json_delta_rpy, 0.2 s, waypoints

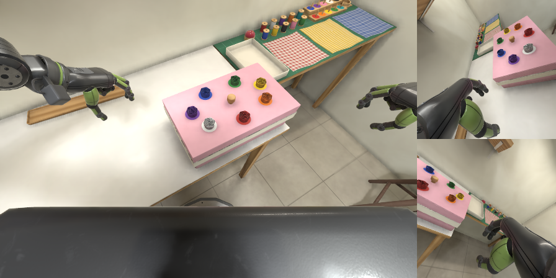R 341 -419 219, 26 1 -96, 93 25 26, 43, tips 15 18 124, 24 76 125, 6 76 125, -10 40 66, -21 39 59. L 387 257 201, -1 0 -100, -81 58 0, 74, tips 15 -2 124, 24 -92 125, 6 -91 125, -10 -40 66, -22 -39 59. Base. Head 0 62. Camera 84 0 569, 47 0 -88, 0 -100 0

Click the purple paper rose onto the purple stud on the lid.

{"right": {"position": {"x": 0.0, "y": 0.1, "z": 0.0}, "rotation": {"roll": 0.0, "pitch": 0.1, "yaw": 0.0}, "thumb": {"thumb_x": 0.0, "thumb_y": -0.2, "thumb_z": 0.0}, "index": {"index_x": 0.0, "index_y": 0.1, "index_z": 0.0}, "middle": {"middle_x": 0.0, "middle_y": 0.1, "middle_z": 0.0}, "ring": {"ring_x": 0.0, "ring_y": 0.0, "ring_z": 0.1}, "little": {"little_x": 0.3, "little_y": 0.0, "little_z": 0.1}}, "left": {"position": {"x": -3.8, "y": 19.8, "z": -0.3}, "rotation": {"roll": 0.1, "pitch": 0.1, "yaw": 0.1}, "thumb": {"thumb_x": 0.0, "thumb_y": -0.5, "thumb_z": 0.0}, "index": {"index_x": 0.0, "index_y": 0.5, "index_z": 0.0}, "middle": {"middle_x": 0.0, "middle_y": 0.3, "middle_z": 0.0}, "ring": {"ring_x": -0.1, "ring_y": 0.0, "ring_z": 0.0}, "little": {"little_x": 0.4, "little_y": 0.2, "little_z": -0.6}}, "base": {"forward": 0.1, "left": -0.1, "turn_left": 0.0}}
